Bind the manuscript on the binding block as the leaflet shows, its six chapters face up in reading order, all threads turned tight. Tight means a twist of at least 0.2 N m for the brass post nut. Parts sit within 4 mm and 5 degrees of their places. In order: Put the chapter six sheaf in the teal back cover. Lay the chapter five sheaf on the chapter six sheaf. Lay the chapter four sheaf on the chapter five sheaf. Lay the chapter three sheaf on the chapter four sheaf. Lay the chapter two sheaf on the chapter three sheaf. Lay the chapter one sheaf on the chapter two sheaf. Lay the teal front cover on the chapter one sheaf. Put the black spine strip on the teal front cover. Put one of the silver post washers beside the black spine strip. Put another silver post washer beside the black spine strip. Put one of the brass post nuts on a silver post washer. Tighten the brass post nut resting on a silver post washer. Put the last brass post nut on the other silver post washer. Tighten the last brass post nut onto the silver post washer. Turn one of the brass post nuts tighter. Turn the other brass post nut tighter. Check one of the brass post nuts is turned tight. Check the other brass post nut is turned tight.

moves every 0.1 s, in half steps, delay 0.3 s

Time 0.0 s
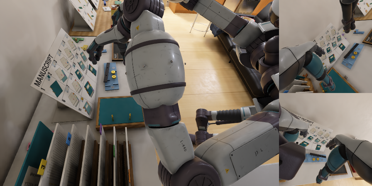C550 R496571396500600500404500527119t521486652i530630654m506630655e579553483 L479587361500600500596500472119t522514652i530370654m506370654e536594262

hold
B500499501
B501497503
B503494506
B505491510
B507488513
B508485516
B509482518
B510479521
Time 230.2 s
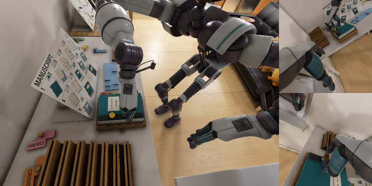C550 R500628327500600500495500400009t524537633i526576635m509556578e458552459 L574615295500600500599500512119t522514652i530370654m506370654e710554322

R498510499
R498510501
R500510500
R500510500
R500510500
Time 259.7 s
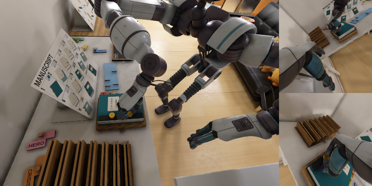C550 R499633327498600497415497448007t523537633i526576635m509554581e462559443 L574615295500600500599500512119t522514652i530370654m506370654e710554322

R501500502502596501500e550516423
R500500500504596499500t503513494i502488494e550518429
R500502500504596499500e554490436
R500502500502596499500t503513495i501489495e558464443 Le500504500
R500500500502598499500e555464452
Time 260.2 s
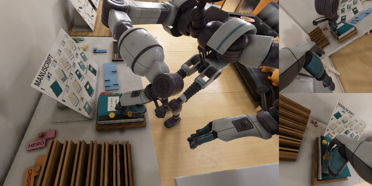C550 R500633328497600500406498534008t523537633i528575635m509556579e475561420 L574615295500600500599500512119t522514652i530370654m506370654e710554322

R500500500502598499500t503514494i501488494e545478462
R498500501502596499500t503514494e529498472
R498500501501596498500
R499500502499596498500t503513495i501489495
R499502502499596498500e466566518
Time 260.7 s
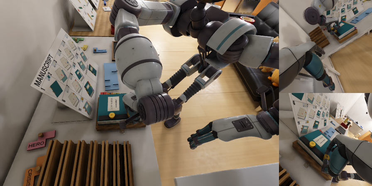C550 R501633328498600503469497595009t524537633i528575635m509556578e488556407 L574615295500600500599500512119t522514652i530370654m506370654e710554322

R499502502499598496500
R497504503499598496500e449548545
R499504502499598498500
R499504502497598497500e432538574
R497502503497596497500
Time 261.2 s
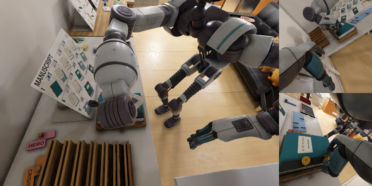C550 R501633327501600503555497584009t524536633i527575635m509556578e485566408 L574615295500600500599500512119t522514652i530370654m506370654e710554322

R497502503497596497500
R496502501495598497500
R496502501495598497500
R496502501495592497500
R496502501495580497500
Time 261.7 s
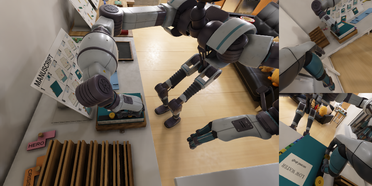C550 R501633327502600501600498500008t523537633i527575634m509556578e466572431 L574615295500600500599500512119t522514652i530370654m506370654e710554322

R497500503495566497500
R497502503495552497500
R497502503495536497500
hold
hold
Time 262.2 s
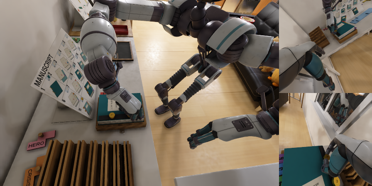C550 R501633327503600499580498440008t523537633i527575635m509556578e459565448 L574615295500600500599500512119t522514652i530370654m506370654e710554322

R499502502498500501500
Rt504512495i502490495
hold
R500500500500500500500
hold
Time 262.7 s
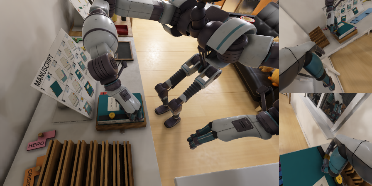C550 R500633327503600498573496432008t524537633i527575635m509556578e458561452 L574615295500600500599500512119t522514652i530370654m506370654e710554322

hold
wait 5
R501500502500498500500t502509497i501492497
R499502502498496501500t501503499i501497499
R499502502498488501500t500499500i501500500
R501502502500478500500i500501500
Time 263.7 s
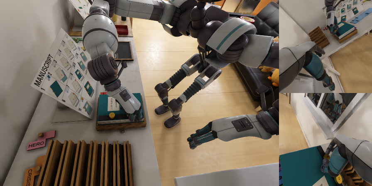C550 R500633326503600498573496432008t525537633i527576635m509556578e458561452 L574615295500600500599500512119t522514652i530370654m506370654e710554322

R501502502500462500500t500499500
R500502500500442500500t500499500
R500502500501420502500t500497500i500501499
R502502499502402501500t500495500i499506499m500499504
R504500499502394501500t500497500i499507499m500500507
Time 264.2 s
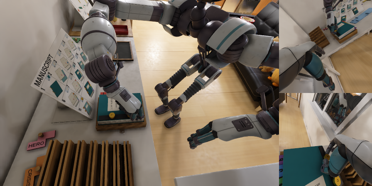C550 R501633327503600498584496445011t524536633i527578635m509556578e459566449 L574615295500600500599500512119t522514652i530370654m506370654e710554322

R504500499502392501500i499505500m500500507
R504500501502392501500i500501501m500500508
R502498501505394503500m500499506
R501498502504396505500m500499506e566478420
R502498499502396506500e564436435
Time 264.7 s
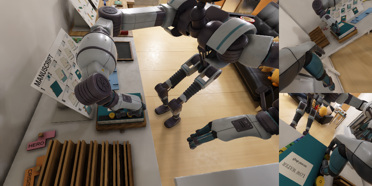C550 R500633327504600499595496530018t524532633i525585634m509556585e470575425 L574615295500600500599500512119t522514652i530370654m506370654e710554322

R502498499502394506500e564406448
R500494500501394504500e550412466
R499496502501394504500
R497500503501394504500e504466505
R496500501501392504500e482488522
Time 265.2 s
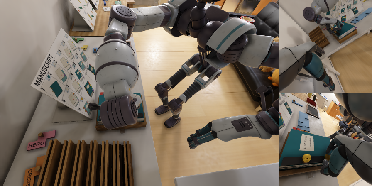C550 R501633328503600502529497596017t524532633i526584635m509554593e486564407 L574615295500600500599500512119t522514652i530370654m506370654e710554322

R498498499499392502500e464504534
R498498499499392502500e450514548
R498498501499394502500e444514558 Le499504498
R500502500498396501500e445506567 Le499502498
R497498497496396501500e451470575
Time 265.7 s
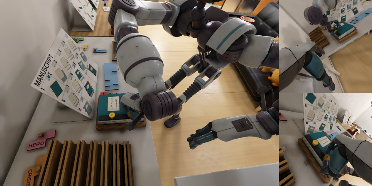C550 R500633328499600503428497569017t524532633i526584635m509554593e482557412 L574615295500600500599500512119t522514652i530370654m506370654e710555322

R498500499496396501500
R500498500498394501500e441496597 Le500498500
R500498500498392499500
R498500499497394497500
R498498499497406497500
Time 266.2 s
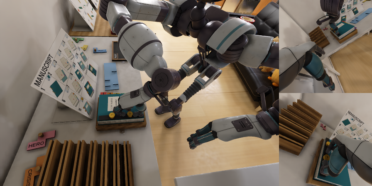C550 R499633328497600501401497490017t524532633i526584635m509554593e472554427 L574615295500600500599500512119t522514652i530370654m506370654e710555322

R500498500496424499500
R502500499495454497500
R500500500497482497500
hold
hold
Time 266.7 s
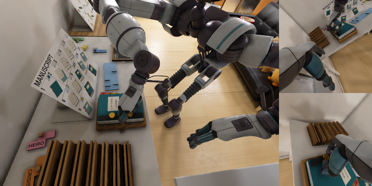C550 R499633327497600498445497417017t524532633i526584635m509554593e459557450 L574615295500600500599500512119t522514652i530370654m506370654e710555322

R500500500499496498500i500499500
R500500500500492500500t500504500i500495500
Rt500505500
R500500500500500500500i501495500
R500500500500504500500t500498500i501495500
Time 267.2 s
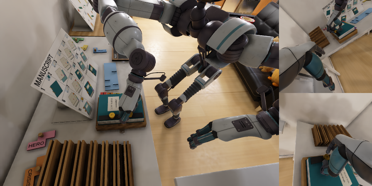C550 R500633327499600497453497412017t524532633i526584635m509554593e458559453 L574615295500600500599500512119t522514652i530370654m506370654e710555322

R500500500500506500500t500501499i501497498
R500500500500510500500t501508497i501492496m500500497
R500500500500514500500t501514495i502487493m500499496
R500500500500522500500t501514494i502487493
R502498499500532500500t502514494i503487493m500500496
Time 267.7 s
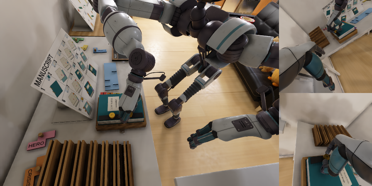C550 R499633327499600497452497412011t524535633i527578635m509554593e458559453 L574615295500600500599500512119t522514652i530370654m506370654e710555322

R502498499500544500500t502515494i503486493m500500496e518486461
R500498500500556500500t503516494i503485493m500500496
R502498499500574500500t503518493i503483492m500500496
R502498499502590499500i502483492m500500496
R502500499502598501500t503517492i501484492m500500496
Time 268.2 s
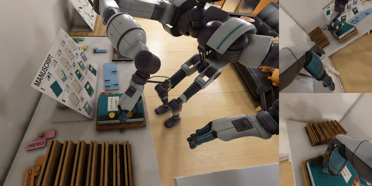C550 R499633327499600497428497431007t524537632i528576634m509554586e462557444 L574615295500600500599500512119t522514652i530370654m506370654e710555322

R502500499502600501500t503516493i500485493e561492405
R502500501502600501500t503515493i503486493m500501498
R502500501504600501500t503515494i503487494
R501500502504600499500t503514494i502488494m500502498e548522431
R500502500502600499500t503513494e553488438
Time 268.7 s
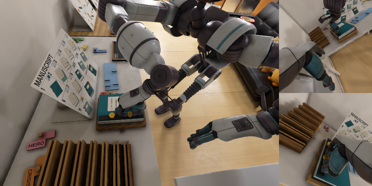C550 R500633328498600498400498499007t523537633i527575635m509554581e472557426 L574615295500600500599500512119t522514652i530370654m506370654e710554322

R500500500502600499500t503513495i501489495e557470446 Le502502501
R500500500502600499500e550476456 Le500498500
R500500500502602499500e536494466
R500500500501602498500e515512481 Le500500500
R498502501501600498500
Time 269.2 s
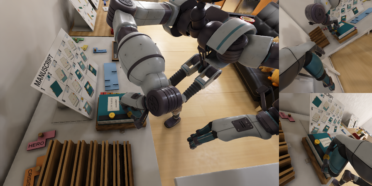C550 R500633328498600502440498580009t524537633i527575635m509556578e485557409 L574615295500600500599500512119t522514652i530370654m506370654e710555322

R499502502499600498500e466566518
R499502502499600498500e451574533
R497504503499600496500
R499504502499600496500t503512495i502491495e440544559
R499504502499602496500
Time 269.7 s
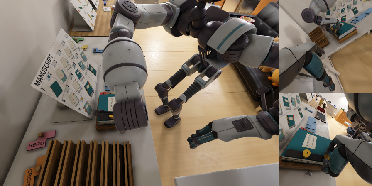C550 R501633327500600503537497593009t524536633i527575635m509556578e485566408 L574615295500600500599500512119t522514652i530370654m506370654e710554322

R496504501497602497500
R497504503498600499500t503513494i501489495
R497502503497600497500t504515494i502488494
R496502501495600497500t504516494i503486494
R497502503495590497500
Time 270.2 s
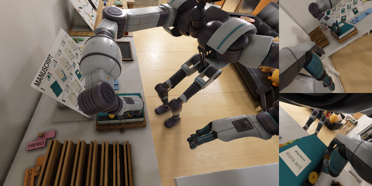C550 R501633327502600502594497535009t523537633i527575634m509556578e473572421 L574615295500600500599500512119t522514652i530370654m506370654e710555322

R497502503495574497500
R499502502496556499500
R499502502496542499500
R499502502498524499500t505514494i501487494
hold
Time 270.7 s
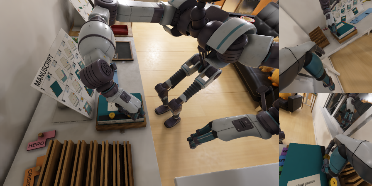C550 R500633327503600500589497454008t522538633i528576635m509556578e460566445 L574615295500600500599500512119t522514652i530370654m506370654e710555322

hold
R500500500500500500500t506512495i501488494
hold
hold
hold
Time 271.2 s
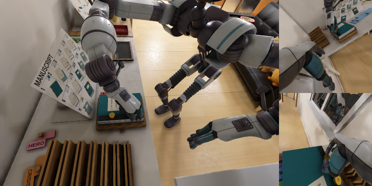C550 R500633327504600498578496438008t522538633i528576635m509556578e458563450 L574615295500600500599500512119t522514652i530370654m506370654e710555322

Rt503511495i501490495
Rt501505498i500496498
Rt500499500i501500500
Ri500501500
Ri500501500
Rt501499500i500501500
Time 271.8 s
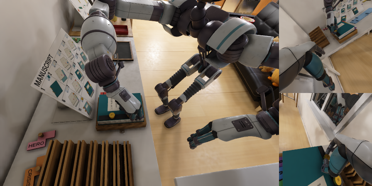C550 R500633327504600498579496438009t523537633i527576635m509556578e458563450 L574615295500600500599500512119t522514652i530370654m506370654e710555322

Rt501497500i500502500
Rt500493501i499507500m500499503
Rt500494500i498507499m500498508
Rt500498500i499505500m500498509
Rt500501500i499501500m500499509
Rm500500507
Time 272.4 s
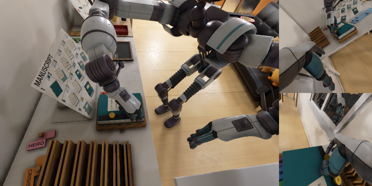C550 R500633327504600498578496438017t524531633i526582636m509555580e458563450 L574615295500600500599500512119t522514652i530370654m506370654e710555322

hold
hold
R500486500499502502500t501501500
R498472501
R499464502
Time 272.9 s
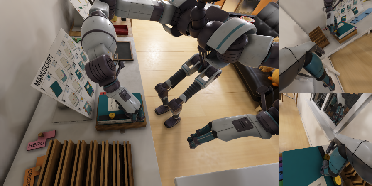C550 R500633327504600498578496438018t524531633i525585635m509554592e458563450 L574615295500600500599500512119t522514652i530370654m506370654e710555322

R501466502
R500468500
R500476500
R500486500
hold
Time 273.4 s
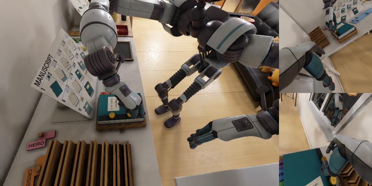C550 R500625327503600497578496437017t524532633i525585635m509554592e459559451 L574615295500600500599500512119t522514652i530370654m506370654e710555322

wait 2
Rt500499501i500501502m499500501
Rt500493509i500511512m499502514
Rt501480519i502527519m498515540
Rt501467518i507538515m499551557
Rt498465509m501565546
